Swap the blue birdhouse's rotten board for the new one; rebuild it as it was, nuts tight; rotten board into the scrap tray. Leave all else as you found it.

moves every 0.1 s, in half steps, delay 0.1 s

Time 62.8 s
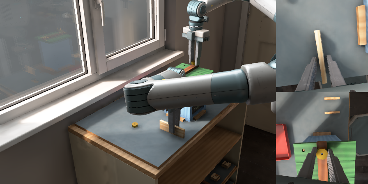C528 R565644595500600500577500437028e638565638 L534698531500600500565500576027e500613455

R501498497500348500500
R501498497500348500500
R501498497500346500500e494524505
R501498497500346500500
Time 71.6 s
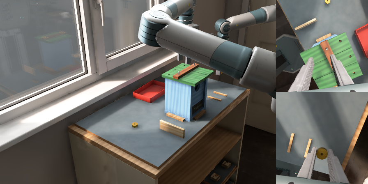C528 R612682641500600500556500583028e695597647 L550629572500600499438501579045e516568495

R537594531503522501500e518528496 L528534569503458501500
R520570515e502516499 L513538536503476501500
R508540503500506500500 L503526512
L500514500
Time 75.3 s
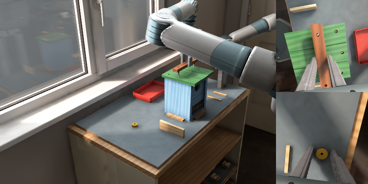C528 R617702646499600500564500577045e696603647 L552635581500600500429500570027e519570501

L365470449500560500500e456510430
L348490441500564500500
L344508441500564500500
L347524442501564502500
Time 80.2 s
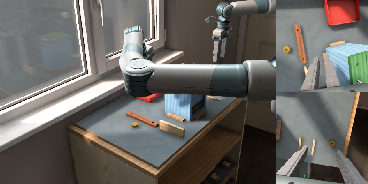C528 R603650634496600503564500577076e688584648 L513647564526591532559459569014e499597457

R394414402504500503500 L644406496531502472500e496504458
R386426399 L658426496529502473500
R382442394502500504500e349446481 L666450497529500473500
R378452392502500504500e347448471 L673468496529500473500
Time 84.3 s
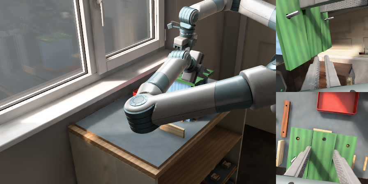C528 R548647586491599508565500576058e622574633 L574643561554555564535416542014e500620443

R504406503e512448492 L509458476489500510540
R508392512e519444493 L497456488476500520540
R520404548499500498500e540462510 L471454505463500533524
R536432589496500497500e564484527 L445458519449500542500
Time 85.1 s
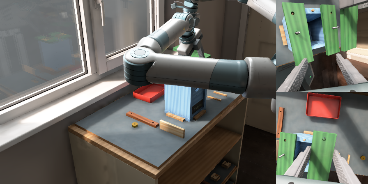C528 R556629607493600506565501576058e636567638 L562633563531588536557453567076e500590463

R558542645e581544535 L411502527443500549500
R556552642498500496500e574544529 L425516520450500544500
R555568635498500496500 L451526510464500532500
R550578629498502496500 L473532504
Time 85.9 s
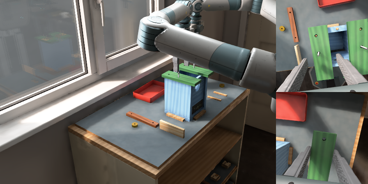C528 R573655652497600501565501576058e660586648 L546638569500600500565500576076e512573490

R526644561498500496500e500566504
R521650545500500496500e487564502
R515650531498500496500e481564498
R510642517498500496500 L500498496
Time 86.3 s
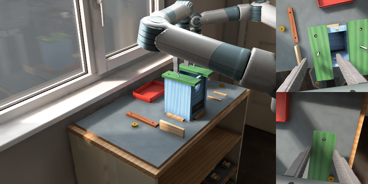C528 R576679661500600500565500576058e660596648 L546638569500600500565500576076e512573491

R506616508
R504584503
R503546501
hold
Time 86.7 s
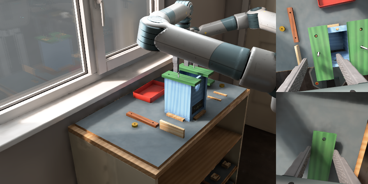C528 R577695663501600499565500576058e658604648 L546638569500600500565500576076e512573491

hold
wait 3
R500496496
R499496494 L500498496
hold
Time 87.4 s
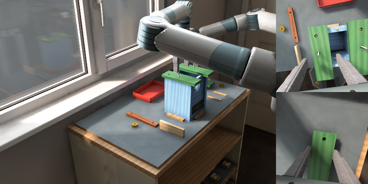C528 R577696662501600499565500576058e657604648 L546638569500600500565500576076e512573491

hold
L500498496
hold
hold
R502508495503500501500 L501516497
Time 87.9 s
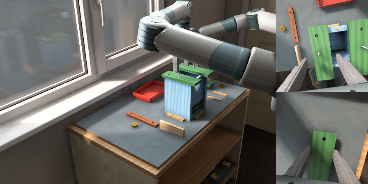C528 R577696662501600499565500576058e657604648 L546638568500600500565500576076e512573490

R504522494504500505500 L501536497
R504526494 L501556497
R503522496 L501562497
R503512496 L501554497
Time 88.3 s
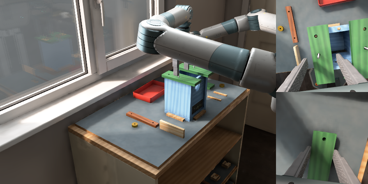C528 R577700662499600501565500576058e658606648 L546645568500600500565500576076e511577491

R502504499500500500516 L501542497
R501500497 L501524497
L501512497
hold
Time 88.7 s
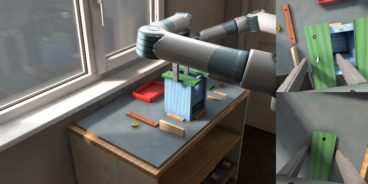C528 R577701662499600501565500576074e658606648 L546651568500600500565500576076e510580491

R501492497 L501500497502500499471
R501466497
R500432496
R499388489
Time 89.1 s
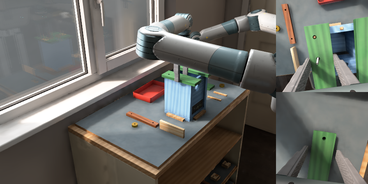C528 R577697662499600501565500576074e659604648 L546651569500600500565500576059e510581491

R497358479e508436503 L500494496e501506502
R495340465e504428505 L500474496e505484502
R493338448e499426498 L500448496e507468501
R491342429 L498424496e509456500
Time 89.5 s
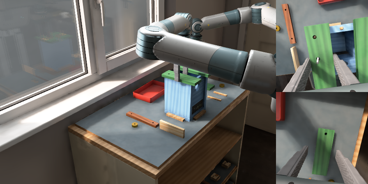C528 R576674657498600501565500576074e662593648 L546648568500600500565500576059e510579490

R488350413499500498500 L497414493
R485364394 L480416472
R481376381 L460430448
R478392364 L435466418
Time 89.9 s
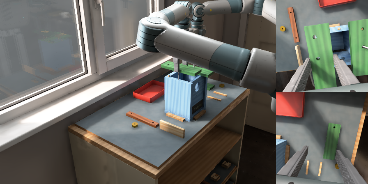C528 R574651642499600501565500576074e660583647 L543635565500600500565499576059e510572486

R476404355 L417504400
R476418346e434450478 L409536388
R475428344496500497500e427446472 L407554387498500501500
R476434341 L413568391e466544381
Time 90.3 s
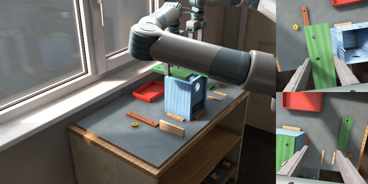C528 R570637619499600501565500576074e651574644 L529639549501600501565499576059e503576468

R477444343 L416580396
R480478359 L423592403
R484514386 L430606412
R490538427 L439618423
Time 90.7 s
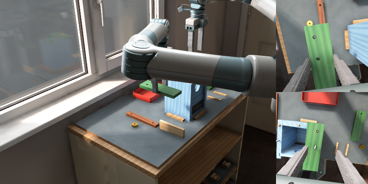C528 R566632596500600501565500576074e639568639 L516653533500600500565500576059e499584450

R495542462 L447628434
R499530485 L459638446e496576449
L470642459e500576467
L480642472e501572484
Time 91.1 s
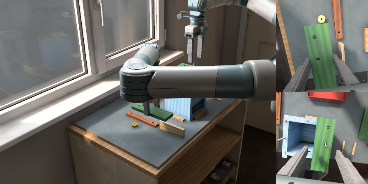C528 R565637591500600500565500576074e636571639 L508675524501600500565500576059e498597440

L486634480
L495608489
R503498501 L497576495
L501540497
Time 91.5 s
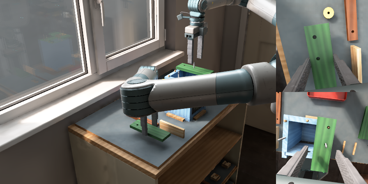C528 R565638591500600500565500576074e636571639 L506694522500600500565500576059e498606439

L502518499
hold
hold
hold
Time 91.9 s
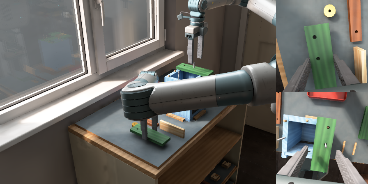C528 R565638591500600500565500576074e636571639 L506697522500600500565500576059e499608440

hold
hold
L503496501
R504500500
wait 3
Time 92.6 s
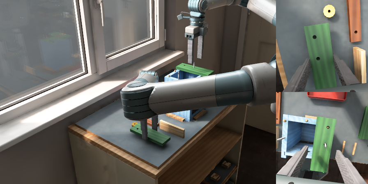C528 R565638591500600500565500576074e636571639 L506697522500600500565500576059e499608440

R502498499
hold
R502502499 L502500499
R502518499 L504514498
R500536500e492516502 L504528498
R500554500 L504532498
R500564500 L502526499
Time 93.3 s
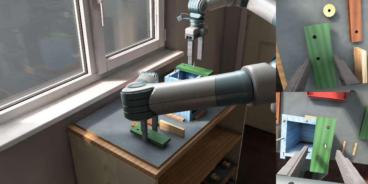C528 R565641591500600500565500576074e636573639 L506699522500600500565500576059e499610440

R502558499
R504544498 L502506499500500500516
R504526498
hold
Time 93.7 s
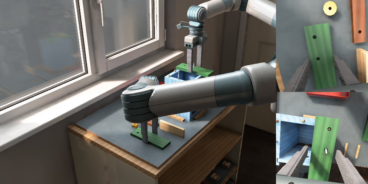C528 R565650591500600500565500576074e635578640 L506702522500600500565500576074e499611440

hold
R502500499500500500473 L502494499
L502470499500496500500
L502438499500490500500
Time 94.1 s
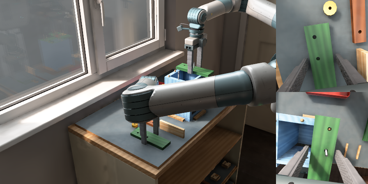C528 R565651591500600500565500576058e635578640 L506702522500600500565500576075e499610440

L505398502500474500500
R502494499 L510366506500458500460
R502474499 L519346511500446500460
R502448499e498490496 L526338518500440500463e497416517
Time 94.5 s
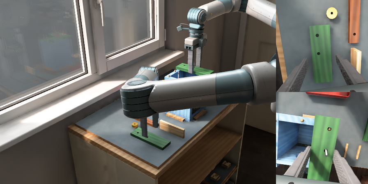C528 R565651591500600500565500576058e635578640 L507686522500600500552500585051e498602439

R503424501e502458490 L538340529500440500500
R505412511 L550344540500438500500
R508420545 L565354553499438498500
R512440585 L578368563499438498500
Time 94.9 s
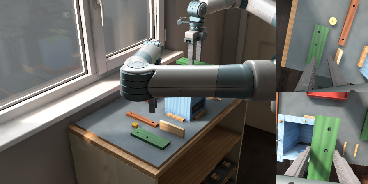C528 R565640592500600500565500576058e637571639 L513660528500600501521499598029e498588445

R515472621 L593384575499438498500
R519502644 L603400586498438501500e524424612
R520536645 L613420595498438501500e532430624
R518566637 L620436600500438500500e540438632
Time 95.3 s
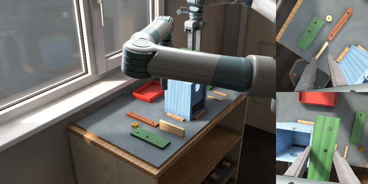C528 R567636611500600499565501576058e648574643 L527642540500600500486500599029e502575462

R515596617 L626454602502438499500e548450634
R511620594 L627468604502438499500e556458637
R510638568 L627486604502438499500e563468638
R506650546 L623500601502438499500e568478634
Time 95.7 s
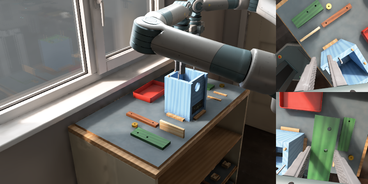C528 R570651630500600499565501576058e654584646 L547635557500600500453500588029e510567484

R505656524 L605530586502442499500
R502658510 L578556563502450499500
R501654502e481572498 L548562535502464499500
R499642498e480566496 L523554516
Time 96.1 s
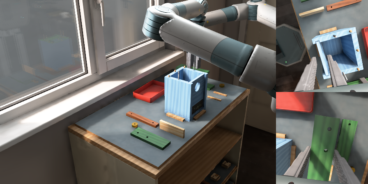C528 R570677635500600499565500576058e653596647 L563640571500600499428500570029e519568500

R500614496e482552495 L509532505502490499500
R502580495 L504516498
R503544496
R503520496 L503500496
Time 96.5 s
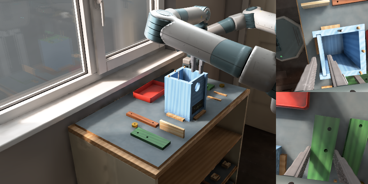C528 R570695635500600500565500576058e651603647 L565645572500600500424500565029e519570501

hold
hold
hold
hold
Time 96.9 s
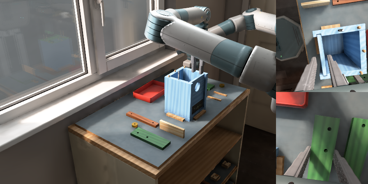C528 R570697635500600500565500576058e651603647 L565646572500600500424500565029e519570501

hold
R500496496 L500498496
hold
R498496496
L500498496
hold
R501496497
hold
R501498497 L501502497
R501512497 L500526496
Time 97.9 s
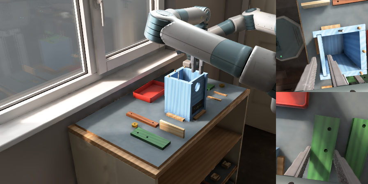C528 R570697635500600500565500576058e651603646 L565646572500600500424500565029e519570501

R501528497 L500558496
R501532497 L501600497
R501528497 L499632498
L501648497e496588520
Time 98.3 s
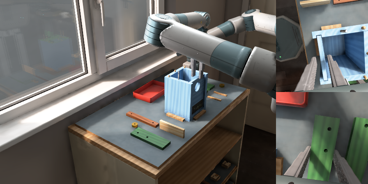C528 R570701635500600500565500576058e650606646 L565656572500600500424500565029e518578502

R501506497502500499516 L501646497
L503618496
L501586497
L501548497
